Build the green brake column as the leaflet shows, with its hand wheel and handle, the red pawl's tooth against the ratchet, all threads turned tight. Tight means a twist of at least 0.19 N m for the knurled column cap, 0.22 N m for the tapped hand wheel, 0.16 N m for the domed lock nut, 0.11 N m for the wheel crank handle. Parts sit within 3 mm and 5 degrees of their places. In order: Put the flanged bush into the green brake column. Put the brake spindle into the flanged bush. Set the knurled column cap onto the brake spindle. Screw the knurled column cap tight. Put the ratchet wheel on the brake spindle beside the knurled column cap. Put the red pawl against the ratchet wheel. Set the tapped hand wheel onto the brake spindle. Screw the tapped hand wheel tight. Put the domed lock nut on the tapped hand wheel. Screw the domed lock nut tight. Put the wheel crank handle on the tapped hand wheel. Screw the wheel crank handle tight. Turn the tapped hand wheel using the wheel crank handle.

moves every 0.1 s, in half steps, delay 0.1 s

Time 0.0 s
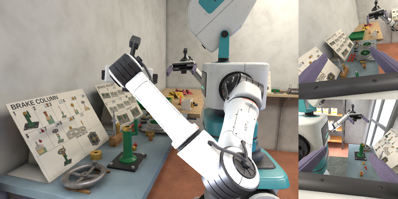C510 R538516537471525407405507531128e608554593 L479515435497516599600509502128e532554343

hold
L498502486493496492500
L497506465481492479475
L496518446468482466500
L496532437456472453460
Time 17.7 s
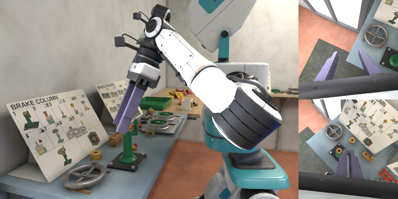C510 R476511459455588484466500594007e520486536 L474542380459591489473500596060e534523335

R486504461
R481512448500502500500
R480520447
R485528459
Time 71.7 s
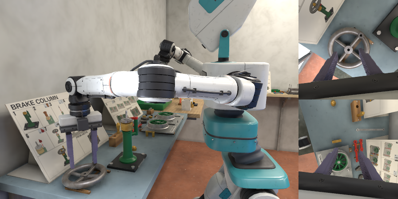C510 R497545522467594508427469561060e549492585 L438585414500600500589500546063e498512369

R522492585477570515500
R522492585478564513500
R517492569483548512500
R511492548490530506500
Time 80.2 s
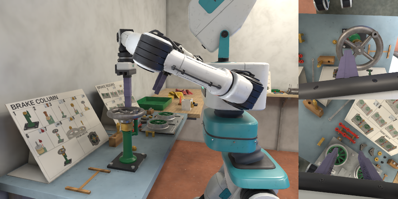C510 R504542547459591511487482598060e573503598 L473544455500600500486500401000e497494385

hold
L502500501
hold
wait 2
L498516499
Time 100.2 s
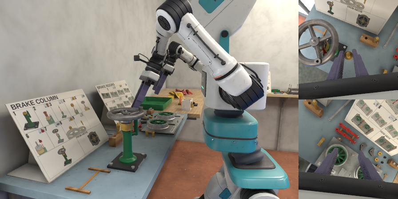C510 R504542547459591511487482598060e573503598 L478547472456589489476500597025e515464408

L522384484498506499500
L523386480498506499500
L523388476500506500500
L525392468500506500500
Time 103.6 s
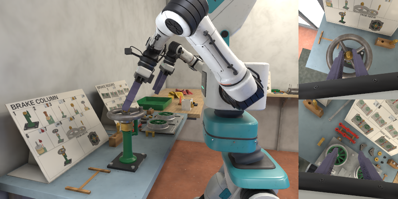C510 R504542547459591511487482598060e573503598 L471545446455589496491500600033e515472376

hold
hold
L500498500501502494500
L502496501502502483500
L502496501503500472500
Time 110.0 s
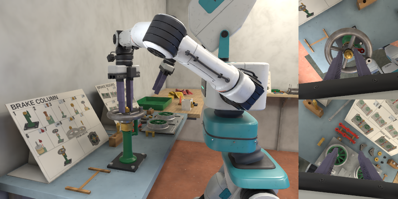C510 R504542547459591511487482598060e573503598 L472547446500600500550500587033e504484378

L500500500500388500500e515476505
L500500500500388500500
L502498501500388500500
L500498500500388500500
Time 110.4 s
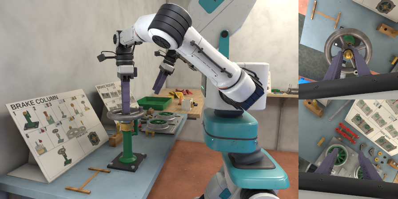C510 R504542547459591511487482598060e573503598 L472547446500600500467500594033e507479380

L498500499500388500500e519470512
L500500500500388500500
L502500501500388500500
L500500500500394500467
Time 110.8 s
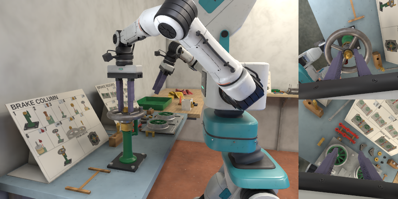C510 R504542547459591511487482598060e573503598 L472547446500600500407500536033e511473382

L500500500500430500500
L500500500500470500500
L500500500500492500500
L500500500500498500500
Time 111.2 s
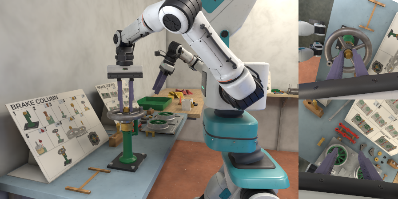C510 R504542547459591511487482598060e573503598 L472547446500600500401500483025e514470384

hold
hold
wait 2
L500500500500548500500
L500500500500598500500
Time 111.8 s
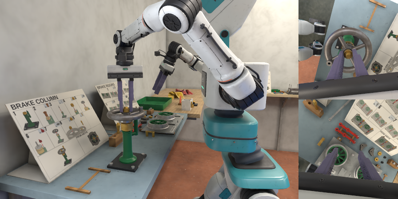C510 R504542547459591511487482598060e573503598 L472547446500600500401500487025e514469384

L500500500500614500500e484524487
L500500500500614500500
L500500500500614500500
L500500500500614500500
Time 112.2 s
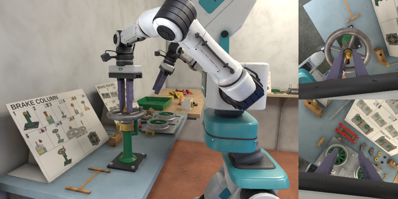C510 R504542547459591511487482598060e573503598 L472547446500600500426500567025e510475381

L500500500500614500500
L500500500500614500500e487522494
L500500500500614500500
L500500500500614500500
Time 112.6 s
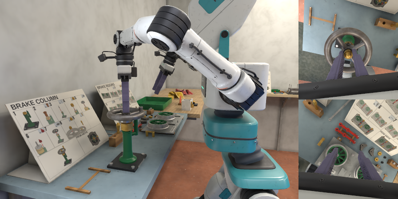C510 R504542547459591511487482598060e573503598 L472547446500600500504500600025e506481379

L500500500500614500500
L500500500500614500500e490518497
L500500500500614500500
L500500500500614500500
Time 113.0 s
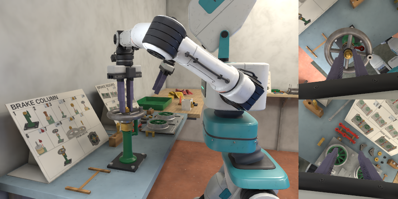C510 R504542547459591511487482598060e573503598 L472547446500600500579500561025e503486378

L500500500500614500500
L500500500500612500500e491514500
L500500500500614500500
L500500500500614500500
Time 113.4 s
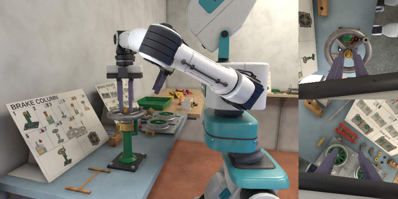C510 R504542547459591511487482598060e573503598 L472547446500600500598500480025e501491377

L500500500500614500500
L500500500500614500500e495512502
L500500500500614500500
L500500500500614500500
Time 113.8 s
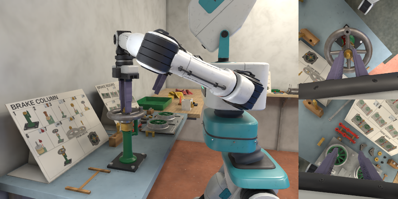C510 R504542547459591511487482598060e573503598 L472547446500600500547500412025e499494377

L500500500500614500500
L500500500500614500500e495512502
L500500500500614500500
L500500500500606500510
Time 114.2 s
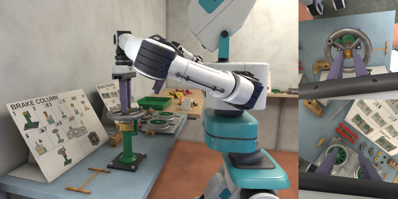C510 R504542547459591511487482598060e573503598 L472547446500600500463500407025e498498378

L500500500500566500508
hold
L500500500500504500500
L500500500500492500500
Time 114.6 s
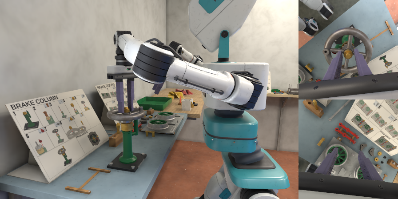C510 R504542547459591511487482598060e573503598 L472547446500600500429500429033e497500378

L500500500500450500500
L500500500500408500500e505486498
L500500500500390500500
L500500500500386500500
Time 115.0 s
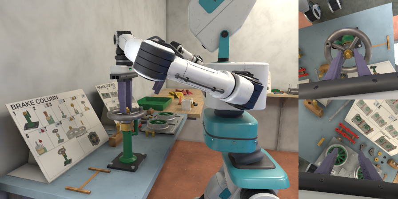C510 R504542547459591511487482598060e573503598 L472547446500600500469500405033e497499378

L500500500500386500500e508482497
L500500500500386500500
L502500501500386500500
L500500500500386500500e510480498
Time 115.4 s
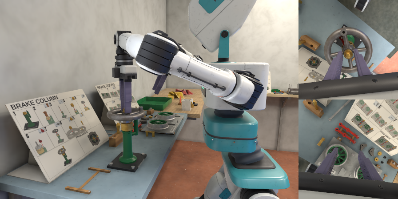C510 R504542547459591511487482598060e573503598 L472547446500600500553500415033e499495378

L500500500500384500500
L500498500500384500500
L500500500500386500500e510480498
L500500500502386501500
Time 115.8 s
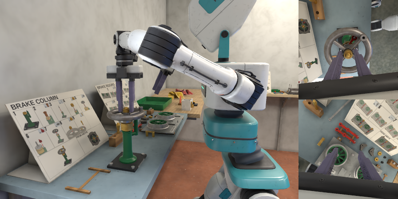C510 R504542547459591511487482598060e573503598 L472547446500600500599500487033e501491378

L500500500500386500500
L500500500500386500500e512478504
L500500500500386500500
L500498500500386500500
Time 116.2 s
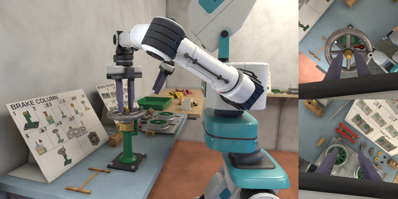C510 R504542547459591511487482598060e573503598 L472547446500600500573500568033e503487378

L500500500500386500500
L500500500499386502500e515472505
L500500500500386500500
L500500500500386500500
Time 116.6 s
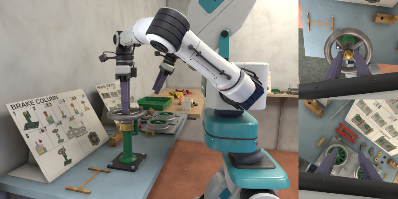C510 R504542547459591511487482598060e573503598 L472547446500600500495500600033e506482379

L500500500500386500500
L500500500500386500500e519470512
L500500500500386500500
L500498500500386500500
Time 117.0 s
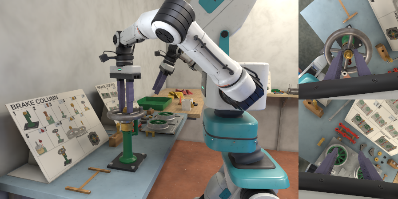C510 R504542547459591511487482598060e573503598 L472547446500600500420500560033e509476380

L500500500500386500500
L500500500500392500467
L500500500500430500500
L500500500500470500500
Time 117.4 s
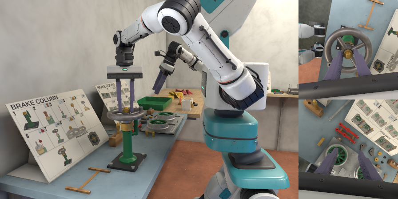C510 R504542547459591511487482598060e573503598 L472547446500600500401500483033e513471383

L500500500500490500500
hold
hold
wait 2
L500500500500550500500e493508496
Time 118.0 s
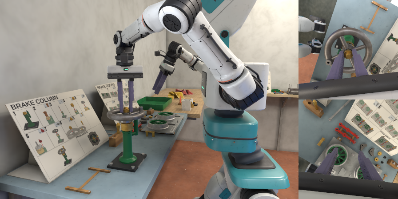C510 R504542547459591511487482598060e573503598 L472547446500600500403500476025e514470384

L500500500500598500500
L500500500500614500500
L500500500500616500500
L500500500500616500500
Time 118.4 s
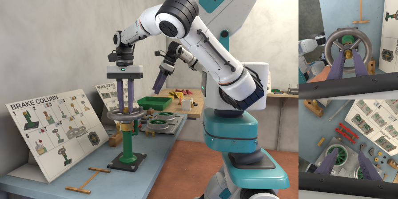C510 R504542547459591511487482598060e573503598 L472547446500600500406500534025e511474382

L500500500500616500500e486524493
L500500500500614500500
L500500500500614500500
L500500500500616500500
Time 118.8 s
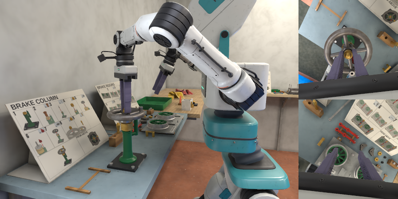C510 R504542547459591511487482598060e573503598 L472547446500600500466500594025e507480379

L500500500500616500500e487520495
L500500500500616500500
L500500500500616500500
L500500500500616500500
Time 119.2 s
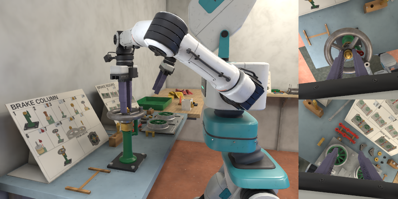C510 R504542547459591511487482598060e573503598 L472547446500600500552500586025e504485378

L500500500500614500500e491516500
L500500500500614500500
L500500500500616500500
L500500500500616500500
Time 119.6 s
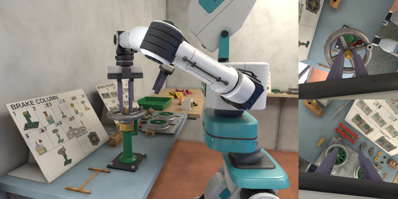C510 R504542547459591511487482598060e573503598 L472547446500600500599500515025e502490377

L500500500500616500500e493514501
L500500500500616500500
L500500500500614500500
L500500500500614500500
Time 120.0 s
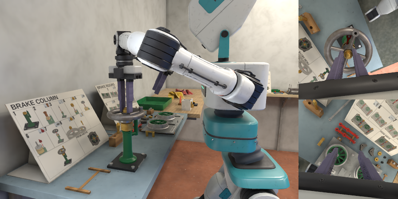C510 R504542547459591511487482598060e573503598 L472547446500600500574500433025e500494377

L500500500500616500500e495514502
L500500500500616500500
L500500500500616500500
L500500500500616500500
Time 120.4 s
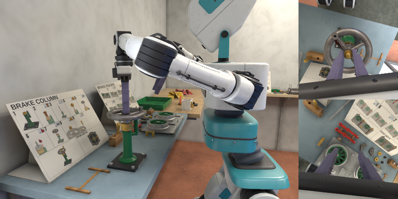C510 R504542547459591511487482598060e573503598 L472547446500600500495500400025e498498378

L500500500500608500510e495512502
L500500500500566500508
L500500500500522500500
hold
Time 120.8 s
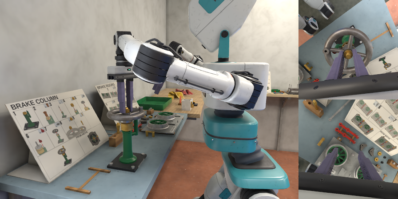C510 R504542547459591511487482598060e573503598 L472547446500600500430500429034e497501378

L500500500500492500500
L500500500500452500500
L500500500500408500500
L500500500500388500500e508480497
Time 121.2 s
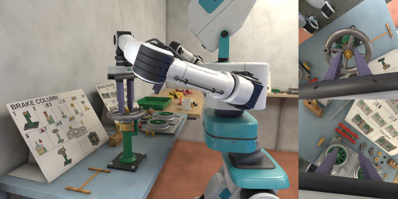C510 R504542547459591511487482598060e573503598 L472547446500600500441500419035e497500378

L500500500500384500500
L500500500500384500500
L500500500500386500500
L500498500500386500500e509478500
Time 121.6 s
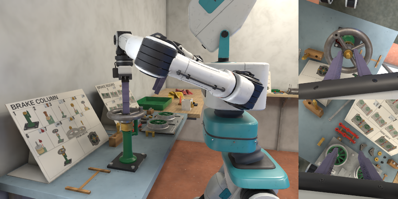C510 R504542547459591511487482598060e573503598 L472547446500600500524500403033e498497378

L500500500500386500500
L500500500500386500500
L500500500500384500500
L500500500500384500500e511478501
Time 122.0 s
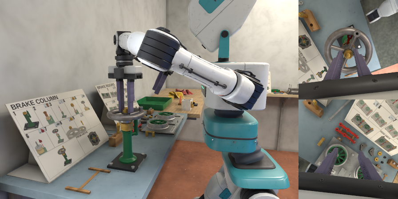C510 R504542547459591511487482598060e573503598 L472547446500600500590500456033e500493378

L500500500500386500500
L500498500499386502500
L500500500500386500500
L500500500500386500500e513476502
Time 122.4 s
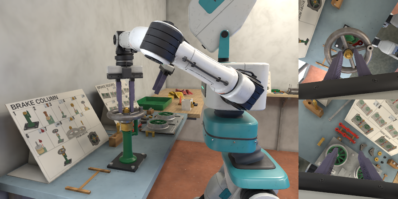C510 R504542547459591511487482598060e573503598 L472547446500600500591500541033e502488378

L500500500502384501500
L500500500499384502500
L500500500500386500500
L499500502500386500500e514474507
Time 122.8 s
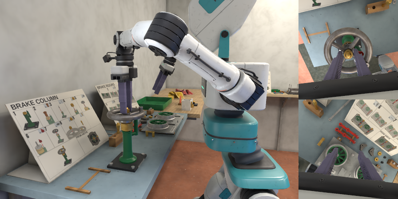C510 R504542547459591511487482598060e573503598 L472547446500600500526500597033e505484378

L500500500500386500500
L500498500500386500500
L500500500500386500500e518472509
L500500500500384500500
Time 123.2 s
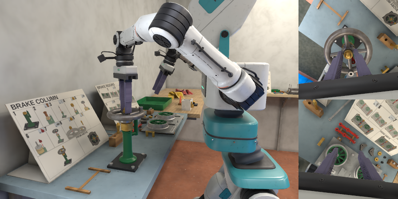C510 R504542547459591511487482598060e573503598 L472547446500600500443500582033e508478380

L502500501500392500467
L500500500500430500500
L500500500500470500500
L500500500500490500500
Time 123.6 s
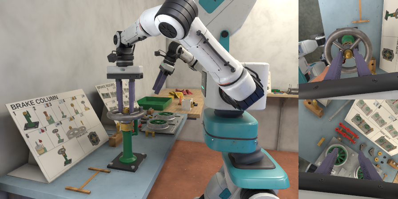C510 R504542547459591511487482598060e573503598 L472547446500600500402500522033e511473382

hold
hold
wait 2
L500500500500550500500
L500500500500600500500
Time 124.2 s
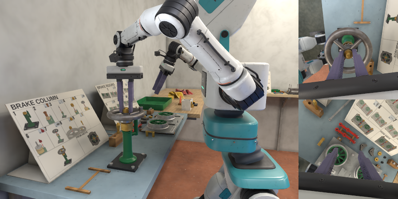C510 R504542547459591511487482598060e573503598 L472547446500600500402500517025e511473382

L500500500500614500500e485524490
L500500500500614500500
L500500500500616500500
L500500500500616500500
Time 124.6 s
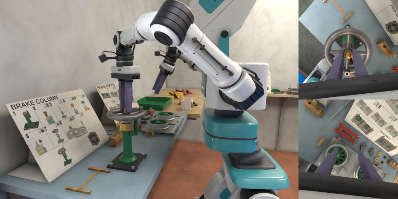C510 R504542547459591511487482598060e573503598 L472547446500600500445500583025e508479380

L500500500500616500500e487520494
L500500500500616500500
L500500500500616500500
L500500500500616500500
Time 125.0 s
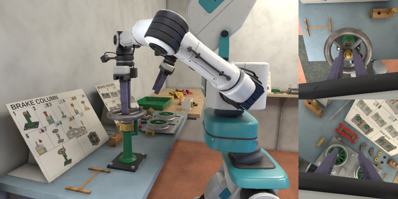C510 R504542547459591511487482598060e573503598 L472547446500600500530500595025e504484378

L500500500500614500500e492518498
L500500500500614500500
L500500500500616500500
L500500500500616500500
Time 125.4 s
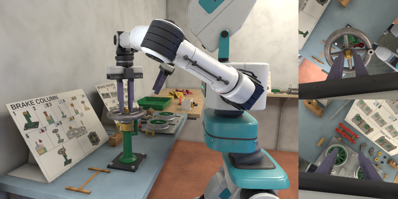C510 R504542547459591511487482598060e573503598 L472547446500600500593500538025e502489378

L500500500500616500500e493512501
L500500500500616500500
L500500500500616500500
L500500500500616500500
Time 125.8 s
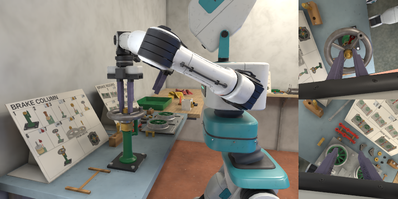C510 R504542547459591511487482598060e573503598 L472547446500600500588500452025e500493377

L500500500500616500500
L500500500500616500500e495512502
L500500500500616500500
L500500500500616500500
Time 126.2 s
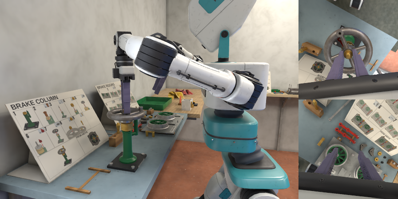C510 R504542547459591511487482598060e573503598 L472548446500600500518500402025e498497377

L500500500500616500500
L500500500500606500510e496508503
L500500500500566500508
hold
